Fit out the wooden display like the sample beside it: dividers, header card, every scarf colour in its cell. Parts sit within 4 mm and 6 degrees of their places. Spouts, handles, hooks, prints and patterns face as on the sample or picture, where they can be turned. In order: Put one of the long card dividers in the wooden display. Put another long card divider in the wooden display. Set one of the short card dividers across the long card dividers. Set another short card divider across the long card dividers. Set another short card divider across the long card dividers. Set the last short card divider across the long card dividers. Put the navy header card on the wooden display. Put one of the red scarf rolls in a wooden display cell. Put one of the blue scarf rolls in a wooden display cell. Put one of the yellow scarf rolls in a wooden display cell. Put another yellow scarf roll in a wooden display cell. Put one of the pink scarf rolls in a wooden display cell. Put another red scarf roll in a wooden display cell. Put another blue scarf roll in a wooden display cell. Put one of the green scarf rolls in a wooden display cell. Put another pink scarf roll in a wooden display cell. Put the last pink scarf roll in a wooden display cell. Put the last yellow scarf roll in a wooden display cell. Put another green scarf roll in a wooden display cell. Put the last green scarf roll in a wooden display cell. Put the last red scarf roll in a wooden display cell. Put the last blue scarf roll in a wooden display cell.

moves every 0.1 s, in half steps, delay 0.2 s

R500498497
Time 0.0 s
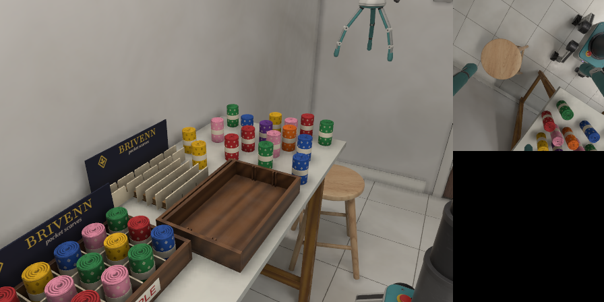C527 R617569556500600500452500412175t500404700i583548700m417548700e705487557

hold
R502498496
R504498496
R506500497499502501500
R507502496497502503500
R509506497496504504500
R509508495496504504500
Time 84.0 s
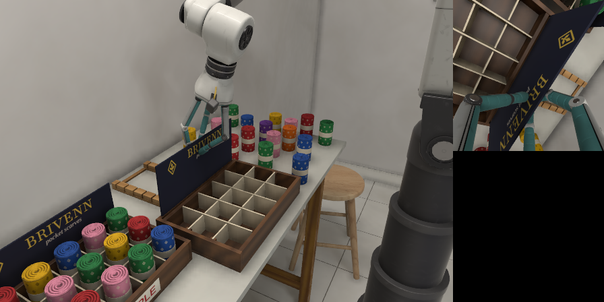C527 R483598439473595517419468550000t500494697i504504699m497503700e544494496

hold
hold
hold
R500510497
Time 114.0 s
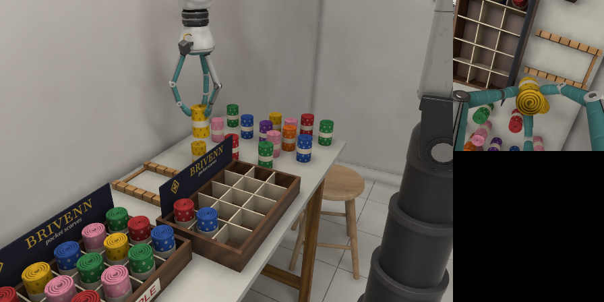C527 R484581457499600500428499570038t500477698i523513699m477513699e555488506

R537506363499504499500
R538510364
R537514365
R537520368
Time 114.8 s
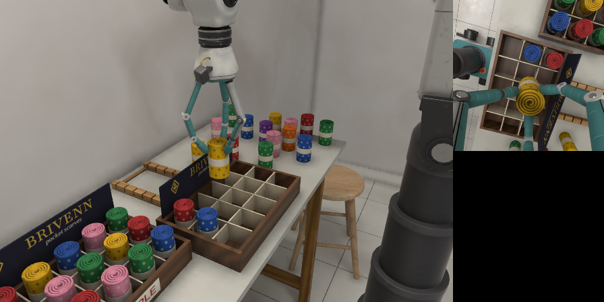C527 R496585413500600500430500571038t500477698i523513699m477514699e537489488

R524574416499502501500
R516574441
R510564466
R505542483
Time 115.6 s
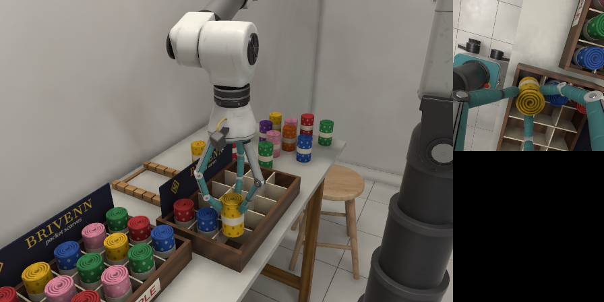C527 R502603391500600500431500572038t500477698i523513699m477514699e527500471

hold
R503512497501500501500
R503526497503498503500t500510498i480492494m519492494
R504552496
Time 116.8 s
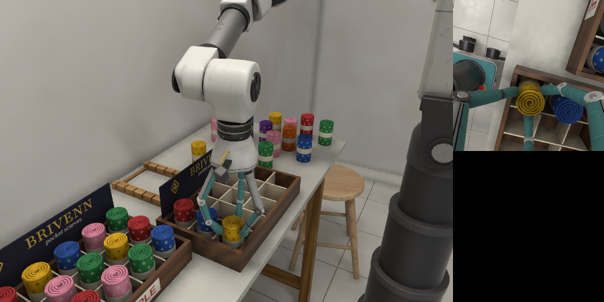C527 R502617391498600501431498572038t500477699i523514699m477514699e527508468

Rt500501500i500500501m500500501
Rt500499500i501501500m499500500
Rt500498500i501501500m499501500
Rt500498500i501501499m499501499
Rt500497500i502501500m498501500
Rt500493500i505502500m496502500
Rt500493500i503501500
Rm498501500
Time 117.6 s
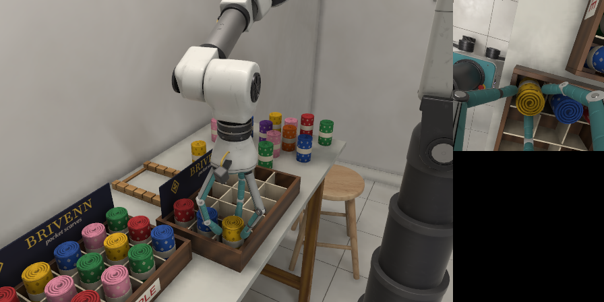C527 R502617391498600502431498572046t500473699i526516699m474515699e526508468

hold
R500492497
R500480497i501500500
R500458503500504500500
R498430511501510499500
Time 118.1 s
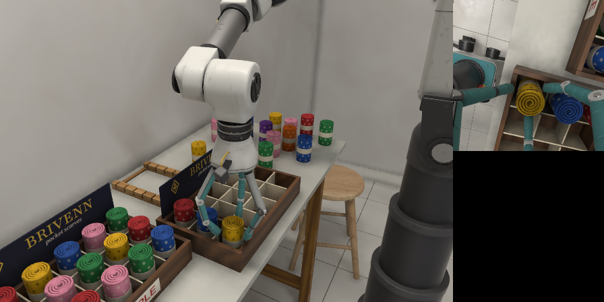C527 R502617391498600501431498572053t500467699i528517699m471517699e526508468

R492414536501526499500
R481410564504544498500
R475424594504564498500
R469442613507576498500
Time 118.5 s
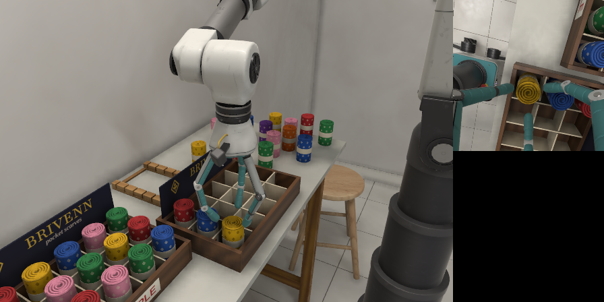C527 R502610392499600502433498574054t500467699i529517699m471517699e527503471

R467460624507584498500
R466474629507588498500
R464484630507590498500
R464490630507590498500
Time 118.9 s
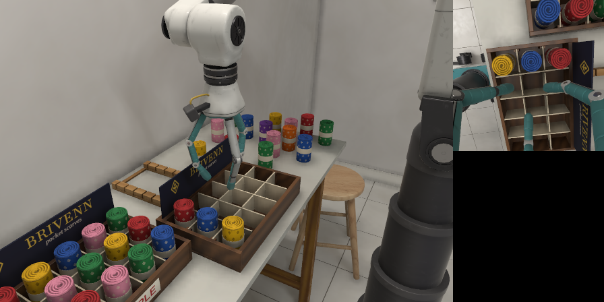C527 R498598408500600504463496593054t500467699i529517699m471517699e533496483

R463496632508590500500
R463498632508588500500e540496545
R464500630510588498500e537496537
R466502632508588497500e531498531
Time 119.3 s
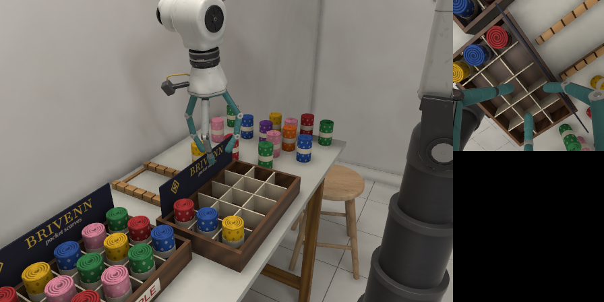C527 R492595430504600507514493599054t500467699i529517699m471517699e541494493

R466504629507588498500e531506528
R466512629508586500500
R465518623508582500500
R467528619508580500500
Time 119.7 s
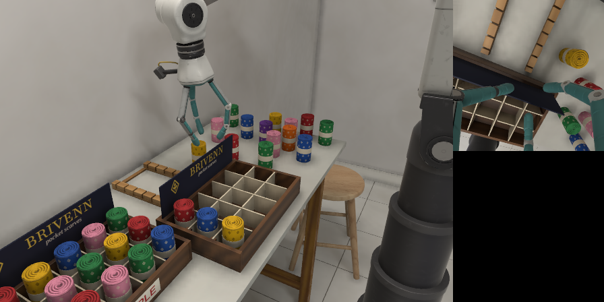C527 R486596455510599507565488575054t500467699i529517699m471517699e547494499

R472542607506572500500
R477554590506562500500
R483558566504544501500
R490552537504526501500
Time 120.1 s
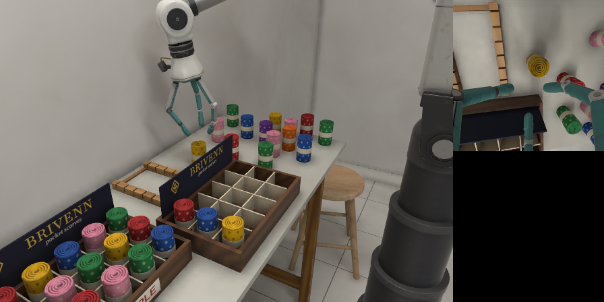C527 R481599473514599506590485542054t500467699i529517699m471517699e549498501

R496536516
R499518501
hold
hold
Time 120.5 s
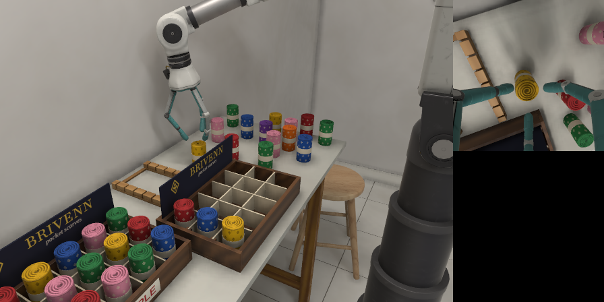C527 R478609485515599504597485518054t500467699i529517699m471517699e549504499

hold
R500504497
R500514497
R500528497
R500538497
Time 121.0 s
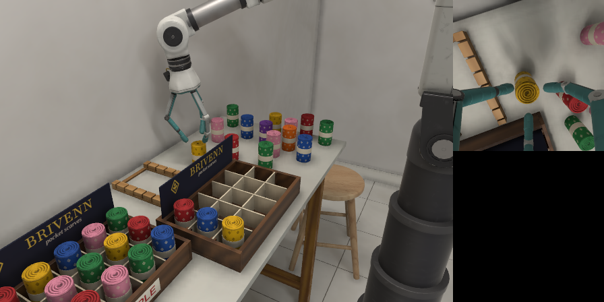C527 R478610485515599504597485517054t500467699i529517699m471517699e548505499

R500536497
R503530497
hold
hold
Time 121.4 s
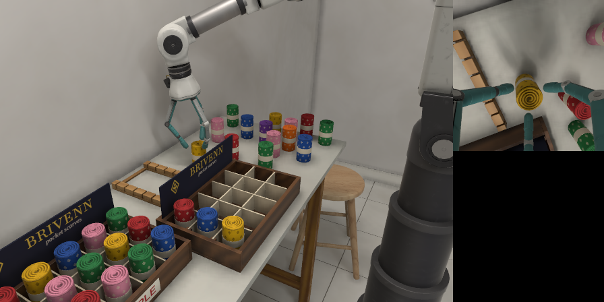C527 R478616485515599504597485517054t500467699i529517699m471517699e547508498

R500500497
hold
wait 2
Rt500504500i496498500m504497500
hold
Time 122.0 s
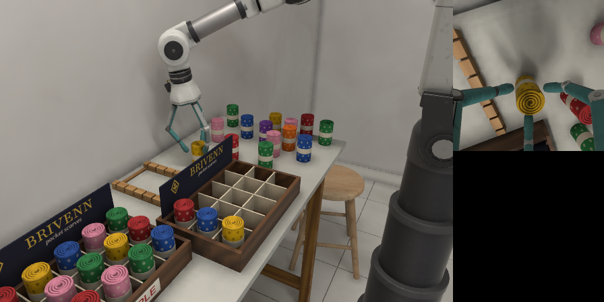C527 R478619485515599504597485517054t500467699i529517699m471517699e547510497

Rt500504500i496498500m504498500
Rt500504500i496498500m504498500
Ri496498500m504498500
Rt500504501i500500501m501500500
Rt500504501m500501500
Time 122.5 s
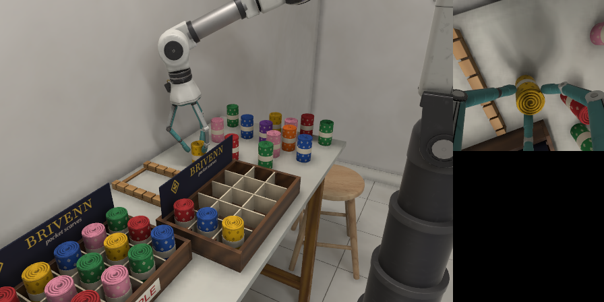C527 R478619485515599504597485517042t500473699i524514699m476514700e547510497

Rt500502499i494497498m505497498
Rt500506497i486492495m513492496
Rt500511496i481489494m519488494
R501490499t500512496m519490494
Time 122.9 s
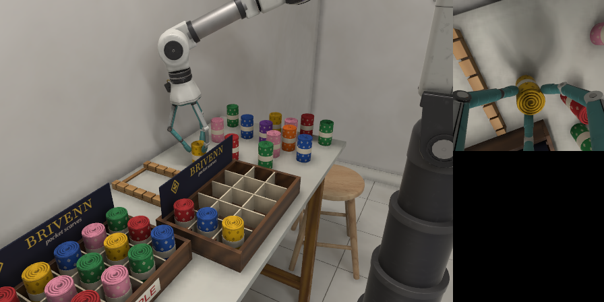C527 R478618485515599504597485517040t500475699i524514700m476513699e547510497

R501476499t500512497i482491495
R501450496
R501418493500496500500
R502390483501488499500
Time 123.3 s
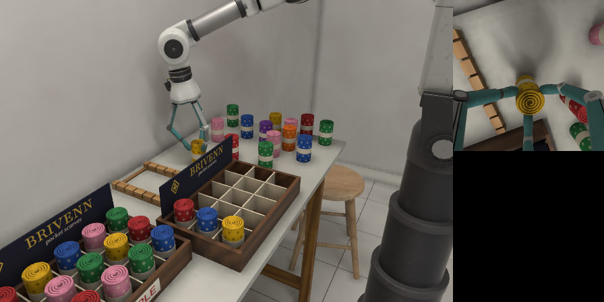C527 R478617485515599504597485517038t500476698i523513699m477512699e548509497

R503372473501476499500
R507368452501458499500
R509374432500438500500
R512396413500420500500
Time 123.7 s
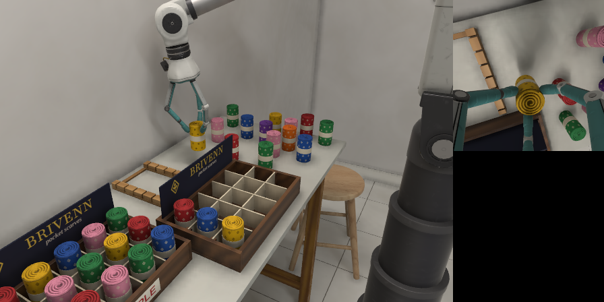C527 R478600482514599506596485525038t500476698i523513699m477512699e549500500

R513424403500406500500
R514452396500400497500
R514474396500398497500e481472480
R514486393500398497500i481492494m519491494
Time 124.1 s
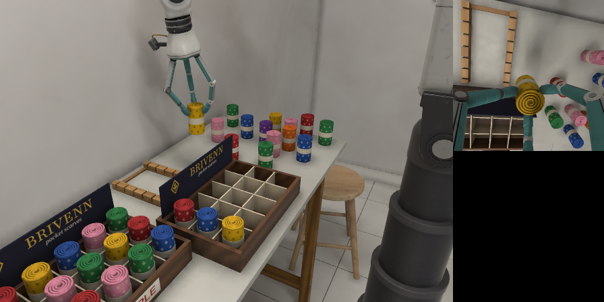C527 R479583469509599512575485565038t500476698i523513699m477512699e549489501

R516494395500398500500
R516496395500398500500
R514498396499398499500
R516498397499398499500
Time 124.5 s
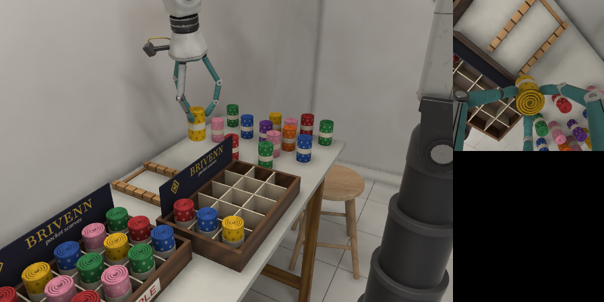C527 R481581452502599516526484595038t500476698i523513699m477513699e545485497

R513498398499396499500
R516498397499396501500
R516500397499396501500
R513520409499410501500e476510473
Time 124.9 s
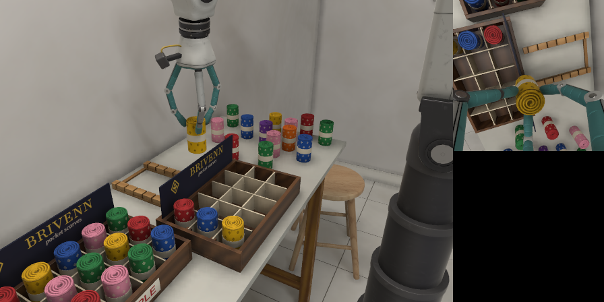C527 R482581438494599514475485596038t500476698i523513699m477513699e541484493

R510556430500432500500
R505588456500458500500
R503608479500478500500m519492494
R502598491
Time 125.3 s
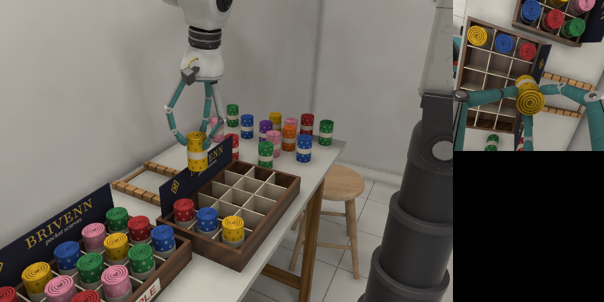C527 R484586421487599509427485567038t500476698i523513699m477513699e537485488

R503576497
R501546496
R501522499
hold
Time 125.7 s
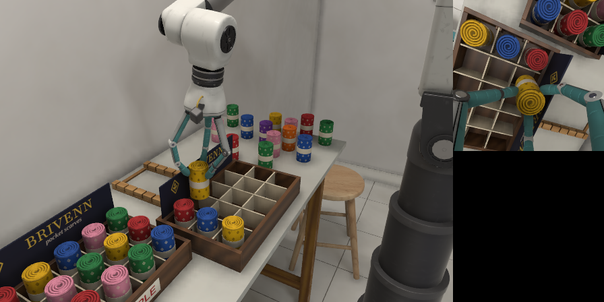C527 R484602420487599508423485562038t500476698i523513699m477513699e535495485

hold
hold
R500512497
R500528497503498500500
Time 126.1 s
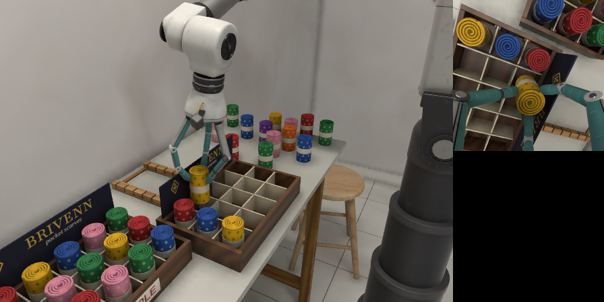C527 R485604420487599508423485562038t500476698i523513699m477513699e535497485

R500552497
R500566497
R501564499
R501550499
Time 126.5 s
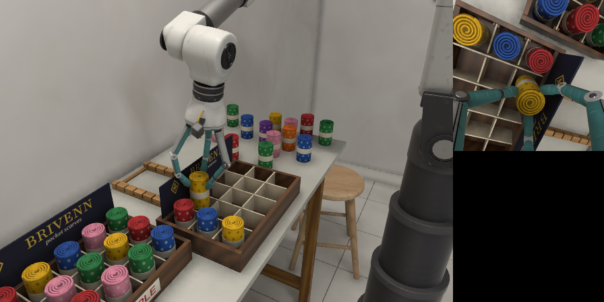C527 R484607420487599509423484562038t500476698i523513699m478513699e534499484

R501528499
Ri481493495m519492495
hold
hold
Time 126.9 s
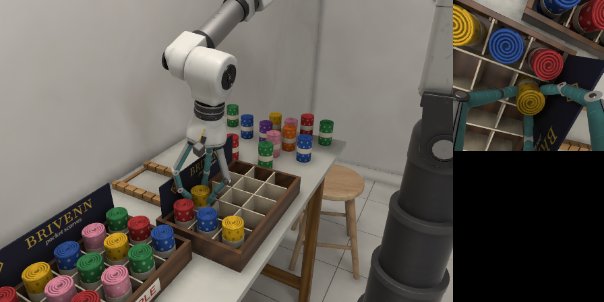C527 R484617420487599509423484562038t500476698i523513699m478513699e534505482

Rt500508498i485494496m514493496
Rt500502499i495498499m505498499
Rt500499500i501500500m499500500
Rt500499500i501500500m499500500
Rt500498500i501501500m499501500
Rt500497500i501501500m498501500
Rt500494500i504502500m496502500
Rt500494501
hold
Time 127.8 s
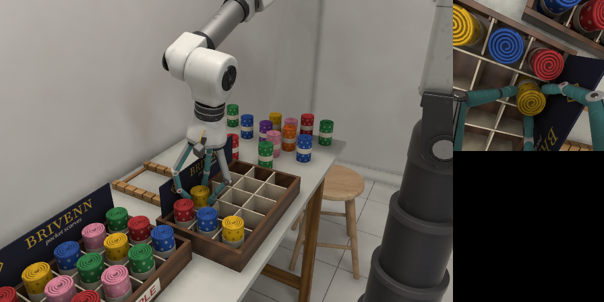C527 R484617420487599509423484562044t500474698i525515699m475515699e534505482

Rt500498501
R500496497
R500486497t500499500
R501470499
R506442505
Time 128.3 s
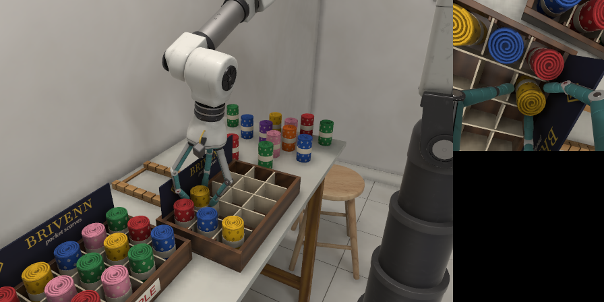C527 R484617420487599509423484562053t500467699i529517700m472517700e534505482

R513424518500502500500
R533432550499504499500
R554456580497504494500
R569482608497504494500
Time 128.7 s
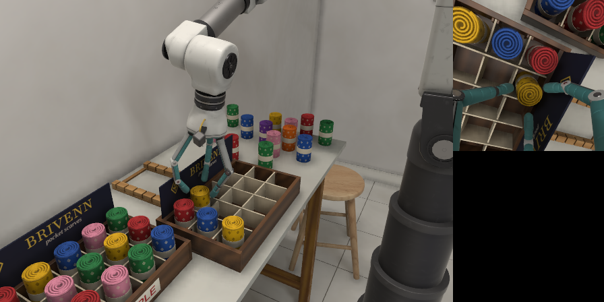C527 R485612421486599509423484562054t500467699i529517700m472517700e535500485

R577492617495506493500e595476598
R578498619495506493500
R577498617495506493500
R577498617497506494500
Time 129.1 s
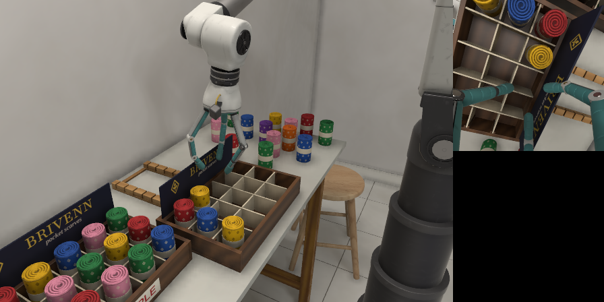C527 R493605434488599508424486564054t500467699i529517700m472517700e547495499

R575498616497506494500
R575498616498506493500
R575498616497506492500
R574500615495506493500e624488549
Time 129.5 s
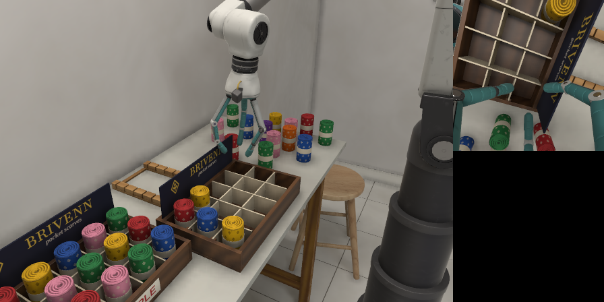C527 R508605457492600505426491567054t500467699i529517700m472517700e565493513

R574504615495506493500
R572504610497504494500
R571508609497504494500
R566510602497504494500
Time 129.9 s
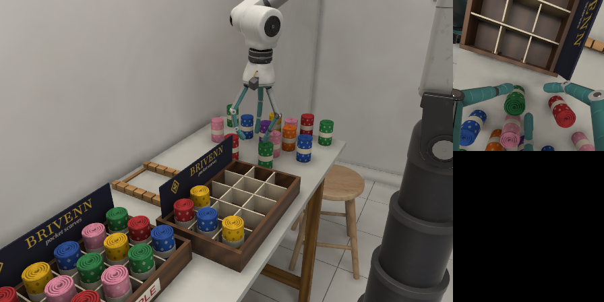C527 R520605476496600502428495570054t500467699i529517700m472517700e586491522

R560516594497506494500
R547520570
R530520544
R515514519
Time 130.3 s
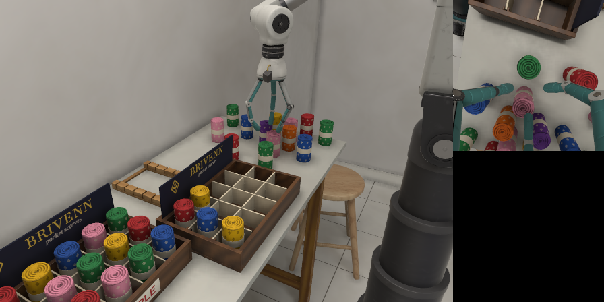C527 R532607494499600500430499571054t500467699i529517700m472517700e604492525

hold
hold
R501498499
hold
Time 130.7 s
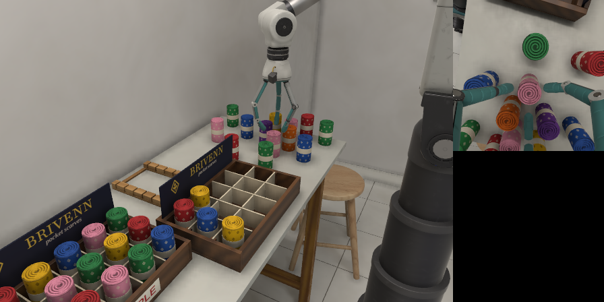C527 R536610500500600500431500572054t500467699i529517700m472517700e608493526

hold
R500504497
R500512494
R500528494e487506499
R500538494e483514498
R500538497
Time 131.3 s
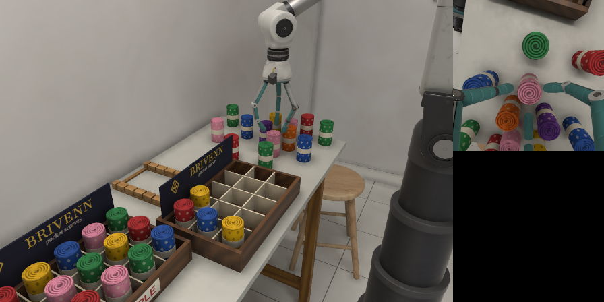C527 R536611500500600500431500572054t500467699i529517700m472517700e608493526

R501530496
hold
R501506496
hold
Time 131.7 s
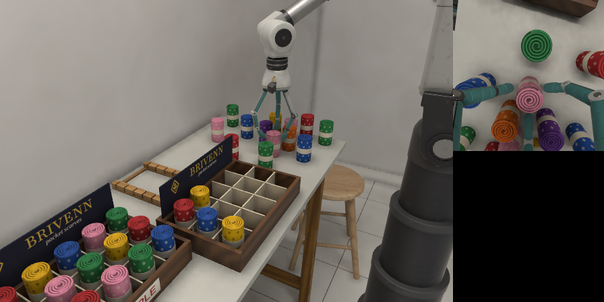C527 R536617500500600500431500572054t500467699i529517700m472517700e605495525

hold
hold
Rt500502500i498498500m502498500
Rt500505500i496497500m504497500
Ri496497500m504497500
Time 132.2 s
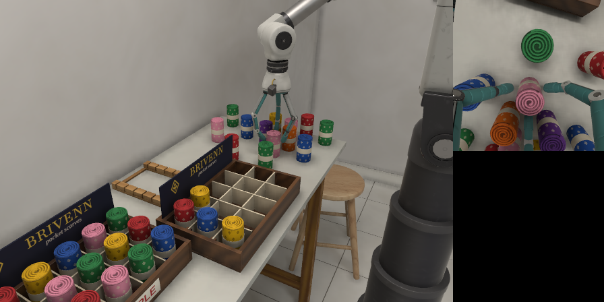C527 R536618500500600500431500572054t500467699i529517700m472517700e605496525

Rt500505500i496498500m505498500
Rt500505500i496498500m505498500
Rt500504500i495498500m501500500
Rt500500501i499500500
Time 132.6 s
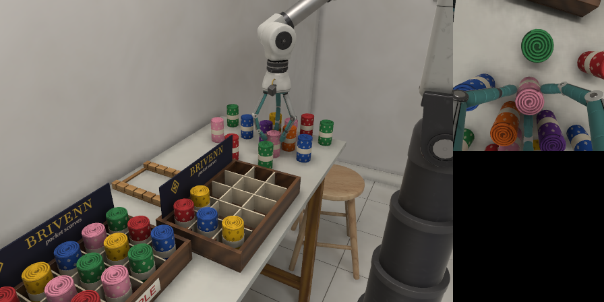C527 R536618500500600500431500572042t500473699i525514700m476513700e605496525

Rt500504499i493496498m508496498
Rt500510497i487492496m515492496
hold
R501496499i486493496
R500484497m513492496
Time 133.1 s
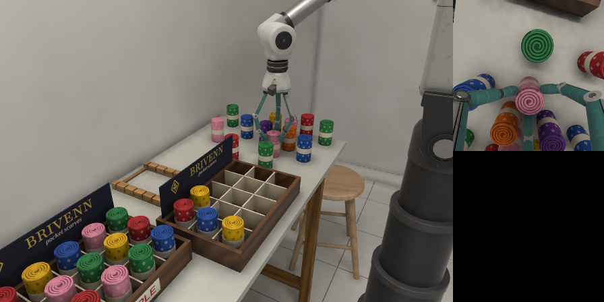C527 R536618500500600500431500572039t500476699i524513700m477513700e605496525

R500468497i485493496
R498438493m514492496
R495410487t500509497i485492495m515492495
R486390468
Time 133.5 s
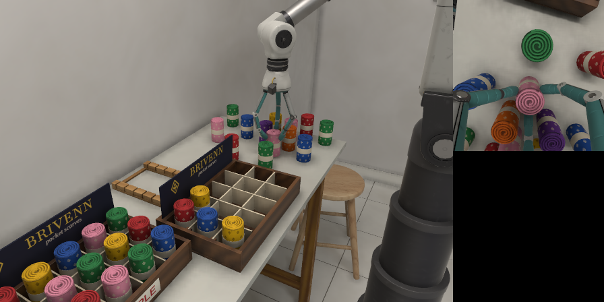C527 R536617500500600500431500572038t500476699i524513700m477513700e606495525

R475386447500498500500i484492495
R460406420500496497500t500510498m516491495e455458496
R449432399500494497500
R443462382i483492495
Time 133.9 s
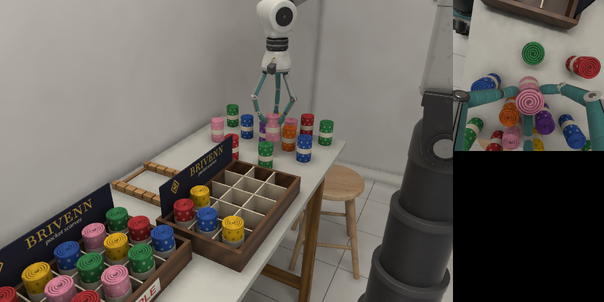C527 R534601496499600500431500572038t500476698i523513699m477513699e608489526

R441484372500494500500t500511497m517491495
R444494366e381498469
R445496365500494500500i482491494m518491494
R445496368500494500500t500511497
